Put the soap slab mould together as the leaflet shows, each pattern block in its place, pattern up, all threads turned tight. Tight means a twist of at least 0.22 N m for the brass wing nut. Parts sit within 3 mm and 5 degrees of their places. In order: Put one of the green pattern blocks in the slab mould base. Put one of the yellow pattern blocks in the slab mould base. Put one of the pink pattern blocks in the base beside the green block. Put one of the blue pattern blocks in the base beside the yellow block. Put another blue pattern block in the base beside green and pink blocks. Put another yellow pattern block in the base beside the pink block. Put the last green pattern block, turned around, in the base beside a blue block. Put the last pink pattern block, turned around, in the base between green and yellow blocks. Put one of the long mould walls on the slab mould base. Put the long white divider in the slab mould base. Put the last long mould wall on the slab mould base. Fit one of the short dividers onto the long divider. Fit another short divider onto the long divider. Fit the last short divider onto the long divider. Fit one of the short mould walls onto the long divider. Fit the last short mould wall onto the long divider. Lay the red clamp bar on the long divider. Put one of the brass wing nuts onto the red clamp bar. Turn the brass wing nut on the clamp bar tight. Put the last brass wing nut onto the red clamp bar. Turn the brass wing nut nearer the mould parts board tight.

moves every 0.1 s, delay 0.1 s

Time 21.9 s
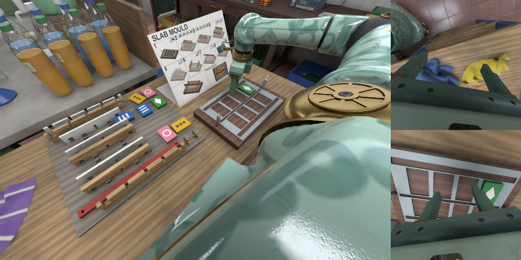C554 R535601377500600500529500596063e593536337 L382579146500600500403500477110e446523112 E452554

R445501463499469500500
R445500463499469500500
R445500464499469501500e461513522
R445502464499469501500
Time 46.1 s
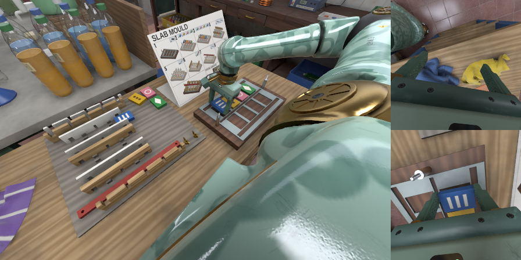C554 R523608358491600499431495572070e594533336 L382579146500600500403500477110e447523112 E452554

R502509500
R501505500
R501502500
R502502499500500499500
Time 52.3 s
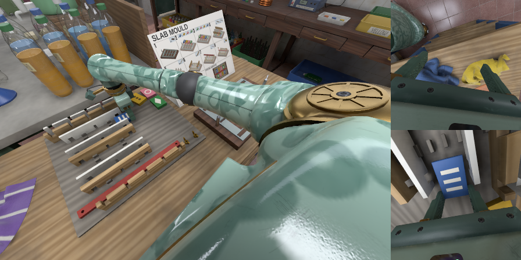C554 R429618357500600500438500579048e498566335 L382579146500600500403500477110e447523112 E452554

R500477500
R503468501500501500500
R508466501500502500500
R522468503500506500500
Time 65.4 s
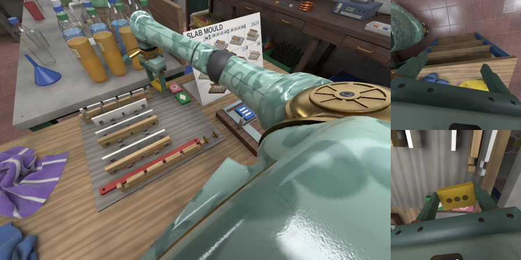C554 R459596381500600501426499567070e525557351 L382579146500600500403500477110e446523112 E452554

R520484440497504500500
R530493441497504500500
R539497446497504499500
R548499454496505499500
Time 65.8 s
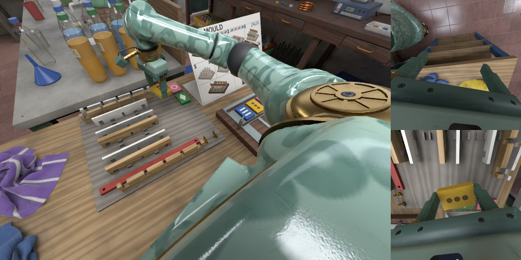C554 R469590356499600499429500571070e542554354 L382579146500600500403500477110e446523112 E452554

R556499462496505500500
R562499473497504500500
R565499484498504499500
R565499498498504499500
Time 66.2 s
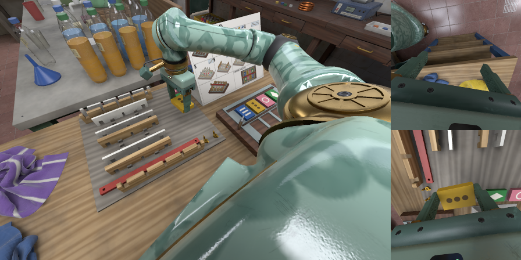C554 R494590342498600496434502575070e569548350 L382579146500600500403500477110e446523112 E452554

R565500510498503499500
R566499517498503500500
R567498518499503500500
R567498514500503500500
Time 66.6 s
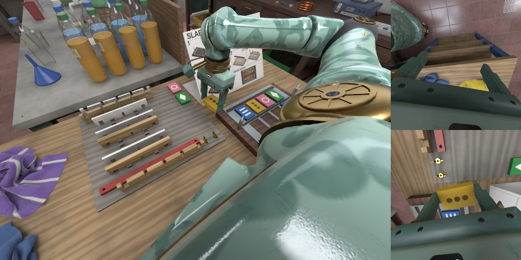C554 R521590346498600494438504578070e596531334 L382579146500600500403500477110e446523112 E452554

R567499508500502499500e539466447
R567501502500502499500e532476446
R567504497499502499500e527483446
R567508497499502499500e521490450
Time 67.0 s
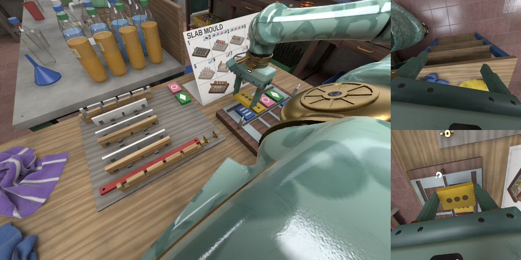C554 R550590349498600493441504581070e611519310 L382579146500600500403500477110e447523112 E452554

R565513500499502500500e516498458
R560519507499502500500e511505472
R553523511e507510486
R539523511500501498500e504512495
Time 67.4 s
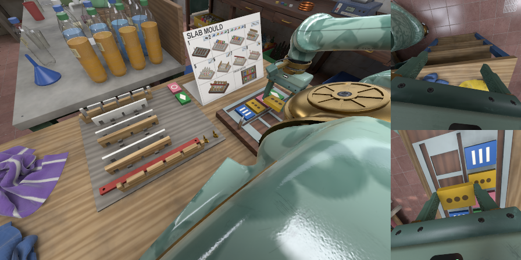C554 R577597350496600492444505582070e616520297 L382579146500600500403500477110e446523112 E452554

R526521508
R513517504
R506511502500500500500
R502506501
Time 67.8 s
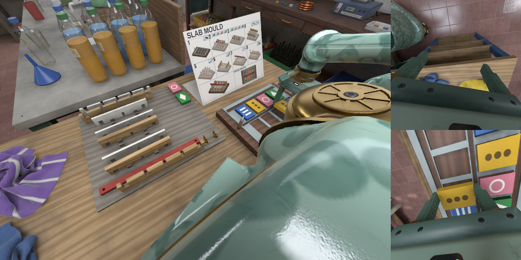C554 R587606353497600492444505583070e617524297 L382579146500600500403500477110e447523112 E452554

R500503501
hold
hold
hold
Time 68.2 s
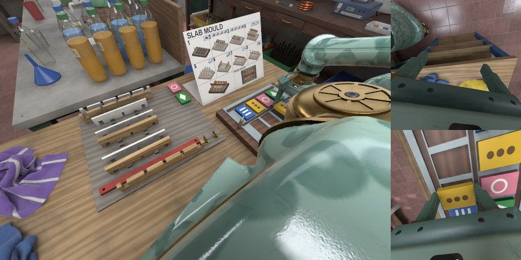C554 R587607353497600492444505583070e617524297 L382579146500600500403500477110e447523112 E452554

R500507499
R499513499501500501500
R499511500
R500506500
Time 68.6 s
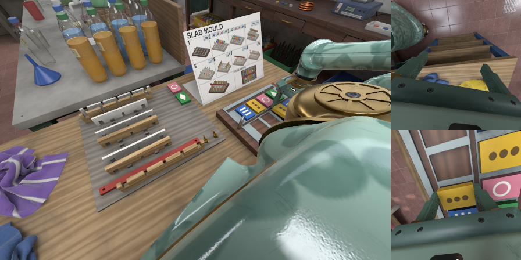C554 R586611353496600493444504583070e617526298 L382579146500600500403500477110e447523112 E452554

R501503501
R501502502501500499500
R500504502505500498500
R500506500508500497500
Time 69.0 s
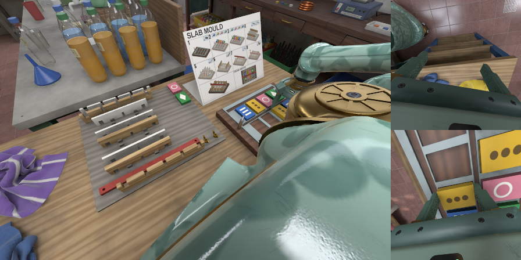C554 R587613354498600496444502583070e617526298 L382579146500600500403500477110e447523112 E452554

R500504499506500498500
hold
hold
R500501500500500500510
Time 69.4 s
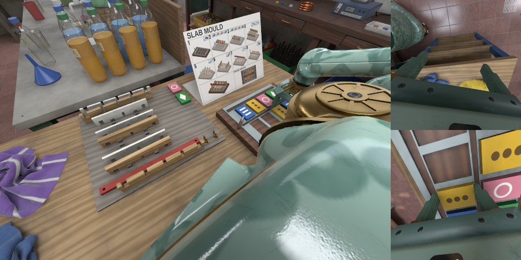C554 R587613354500600500445500583070e617526296 L382579146500600500403500477110e447523112 E452554

R500500500501500500507
hold
R500499500500500500500
hold
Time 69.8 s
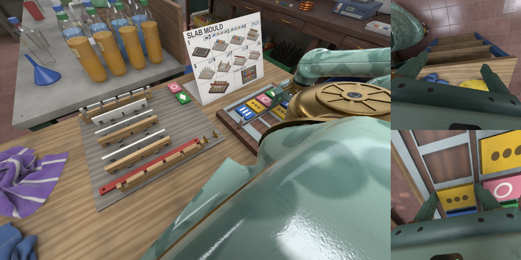C554 R587613354500600501445499583077e617526296 L382579146500600500403500477110e446523112 E452554

hold
hold
hold
R500489500e501499496
R499479501500501500500e501495493
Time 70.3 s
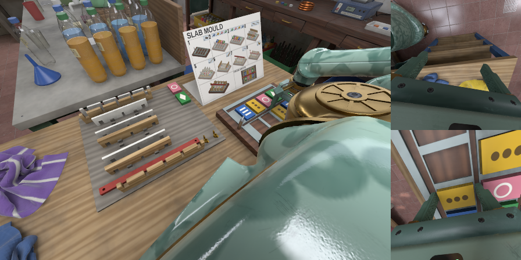C554 R586612354500600501444500583077e618526296 L382579146500600500403500477110e447523112 E452554

R493477503500505500500
R486481507500511500500
R475487512500519500500
R466491514500525500500
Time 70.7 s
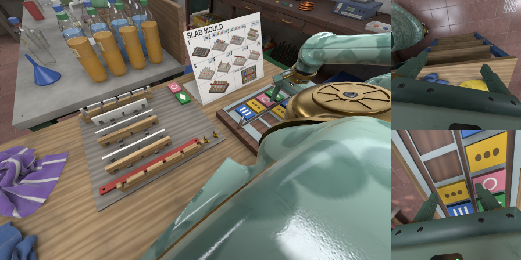C554 R581603357500600501459500591077e616521299 L382579146500600500403500477110e447523112 E452554

R458494513501529501500e488497532
R455497511501532501500e487500532
R454499508501534500500e485502533
R454500505500534500500e483506533
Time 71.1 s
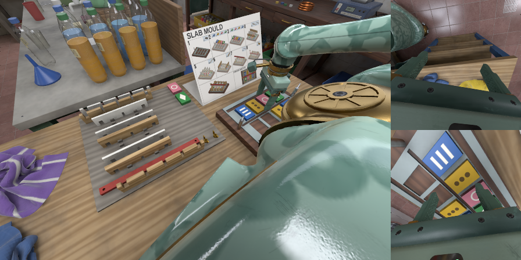C554 R562602361500600501504499600077e610521314 L382579146500600500403500477110e446523112 E452554

R453500502500534501500e483509531
R453500500501534501500e482512530
R454500499501533500500
R454501498500533501500
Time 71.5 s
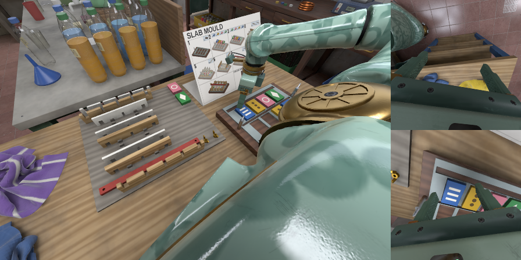C554 R542601362501600501552499586077e602526327 L382579146500600500403500477110e446523112 E452554

R455501497500534501500
R456500497500534500500
R456500497500534500500
R457500498501534501500
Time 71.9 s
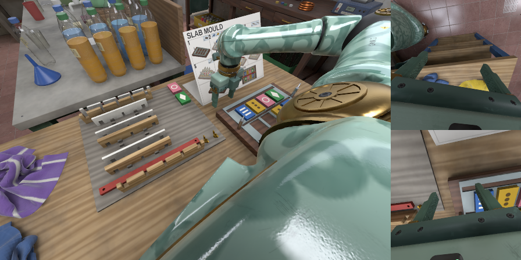C554 R522602360501600500587499550077e590537339 L382579146500600500403500477110e447523112 E452554

R459500500501534501500
R461500502500534501500
R462500504500534500500e464518517
R464500506501533500500
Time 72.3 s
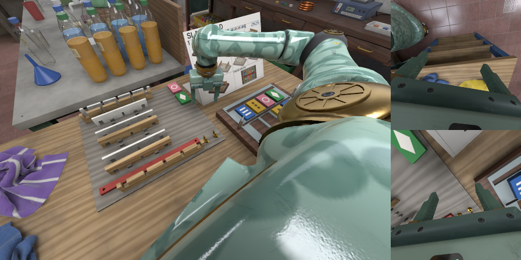C554 R505602361501600500600499502077e576548347 L382579146500600500403500477110e446523112 E452554

R465500510501533500500
R468500514501534501500
R471501520501534501500
R473503524501533500500
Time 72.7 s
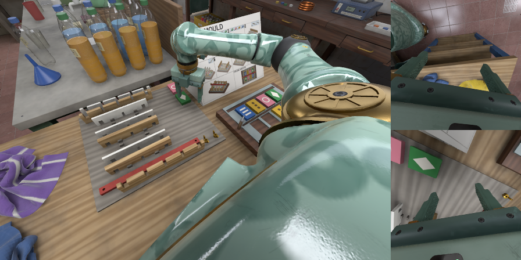C554 R491602367500600500588500453077e561552352 L382579146500600500403500477110e447523112 E452554

R477506527500531500500
R481510528501529501500
R487512526501523501500
R492513521501517500500
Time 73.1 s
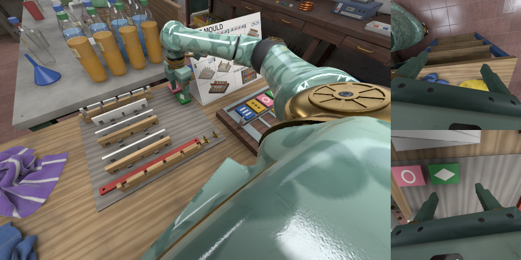C554 R482605379500600499562499421077e550554353 L382579146500600500403500477110e447523112 E452554

R496512514501510500500
R499509507501505501500
R500506503
R501503501
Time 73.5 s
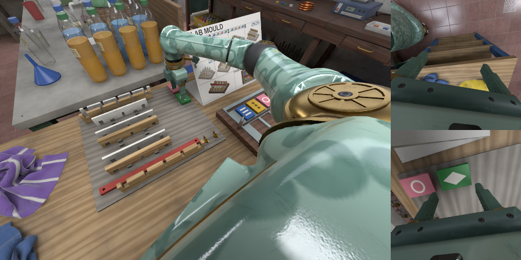C554 R481609383500600500553500415077e547555353 L382579146500600500403500477110e447523112 E452554

hold
R500500500
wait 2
R501508499500500499500
R501517498
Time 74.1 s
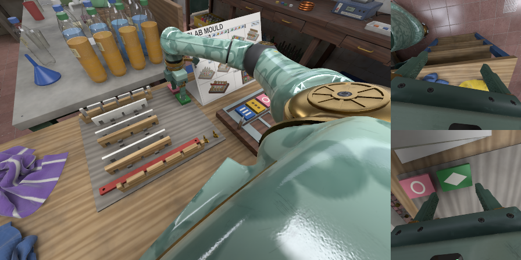C554 R480610383500600500553500415077e547556353 L382579146500600500403500477110e447523112 E452554

R501520498
R501517499
R501509499
hold
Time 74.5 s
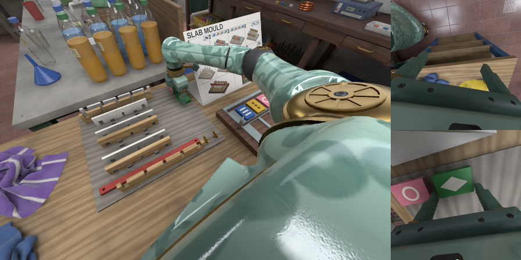C554 R481618382501600500553500415077e546559352 L382579146500600500403500477110e447523112 E452554

hold
R500499500500500500481
hold
hold
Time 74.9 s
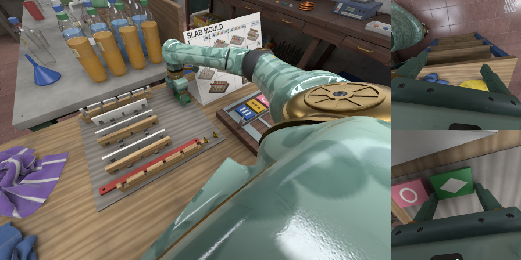C554 R481618382501600500553500415070e546559352 L382579146500600500403500477110e447523112 E452554

hold
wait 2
R501488499
R502474497500498500500
R505460492500492500500
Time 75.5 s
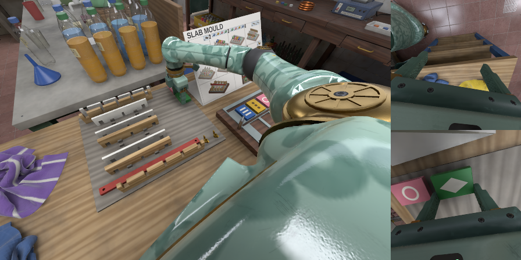C554 R481613382501600500554500416070e548557353 L382579146500600500403500477110e447523112 E452554

R508451485500485500500
R514452476500477500500
R519460470500471500500
R523473468500467499500
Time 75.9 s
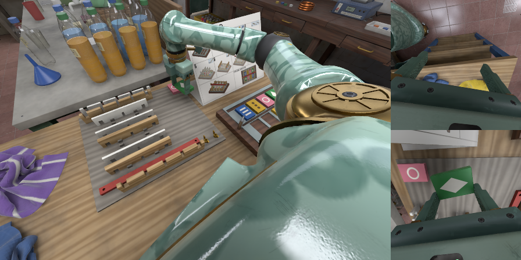C554 R487594372500600502578502437070e557548353 L382579146500600500403500477110e447523112 E452554

R524484468500466499500
R525493469499465500500
R527498471499465500500
R528499473500465500500
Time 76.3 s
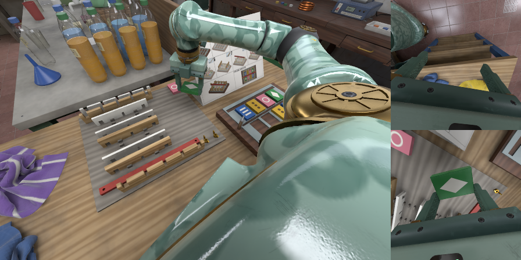C554 R498590359499600503599502484070e570545350 L382579146500600500403500477110e447523112 E452554

R528499475500465500500
R529499478500465500500
R529500481500465501500
R530500486499465501500
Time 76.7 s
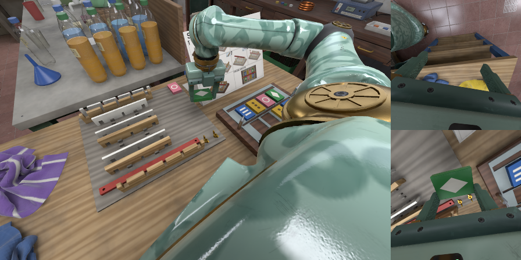C554 R510590349496600503594502535070e584540343 L382579146500600500403500477110e447523112 E452554

R530499492500465500500
R530499498500466500500
R532500502500466501500
R535500504499465501500
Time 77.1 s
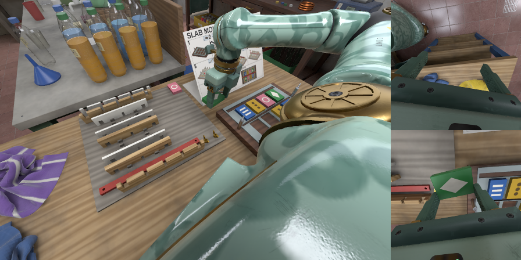C554 R523590348494600501564503577070e597531333 L382579146500600500403500477110e447523112 E452554

R537499504500465501500
R540499504500465501500
R543499502500465500500e522490466
R544499500499467500500e520495467
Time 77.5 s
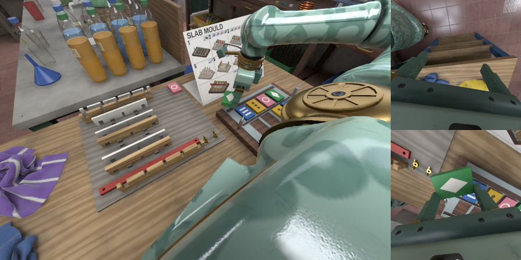C554 R540590349493600497517504598070e607524319 L382579146500600500403500477110e447523112 E452554

R542500496499469500500e518497467
R539502488499470500500e517499465
R536503481499470500500e516501463
R532506479499472500500e513505466
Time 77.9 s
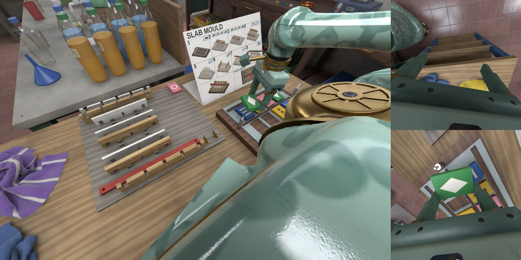C554 R557591345494600493472505596070e615524303 L382579146500600500403500477110e447523112 E452554

R529510482499474500500
R521516489499481500500
R513521496499488499500
R507526500
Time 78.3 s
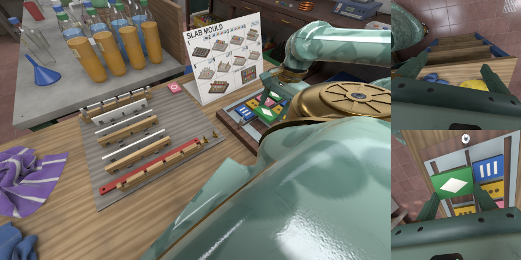C554 R566598340496600491446506584070e618527295 L382579146500600500403500477110e446523112 E452554

R502527500e501513503
R500521500501500500500
R500513500
R500507500
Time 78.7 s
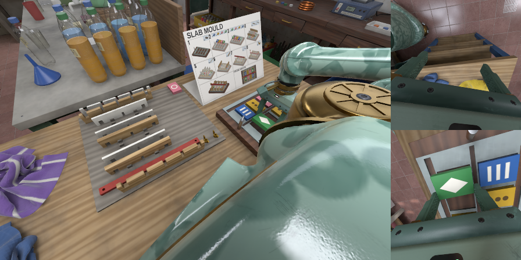C554 R567607340497600491445505583070e618531296 L382579146500600500403500477110e447523112 E452554

R500503500
R500501500
hold
hold
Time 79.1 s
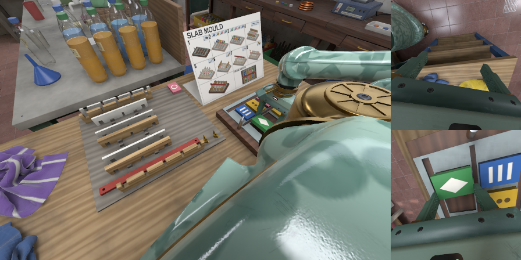C554 R567608340497600492445505583070e618532297 L382579146500600500403500477110e447523112 E452554

hold
R501505499500500502500
R502509499499499503500
R501509500
R500506501
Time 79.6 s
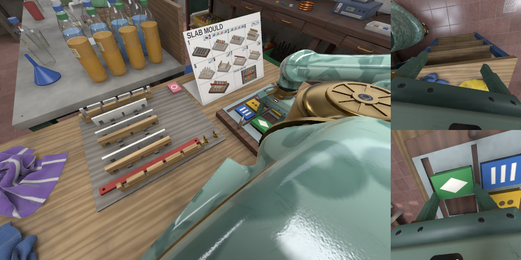C554 R567611340494599491444505583070e618533296 L382579146500600500403500477110e446523112 E452554

R500502502501500500500
R501500502502500500500
R501502501505500498500
R500505500507500497500e502505494
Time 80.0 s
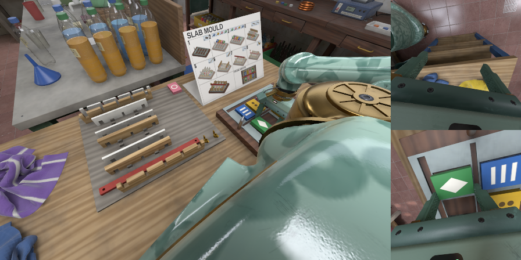C554 R567612340495600494444502583070e618533296 L382579146500600500403500477110e447523112 E452554

R500504500505500498500
R500501500
hold
hold
R500500500500500499510
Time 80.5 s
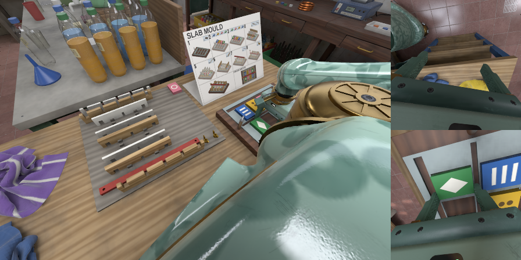C554 R567613340497600499444499583070e619535294 L382579146500600500403500477110e446523112 E452554

R500500500500500499507
R500501500500500500500
hold
hold
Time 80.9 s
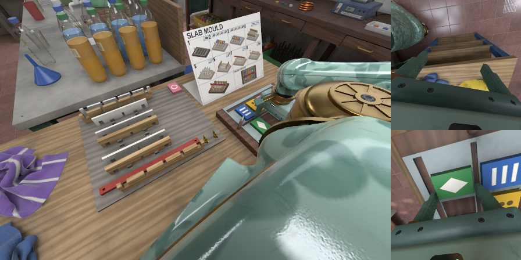C554 R567614340498600499444499583077e619535295 L382579146500600500403500477110e446523112 E452554

hold
R499488500500501500500
R496475501500503500500
R488465505500509500500e498487506
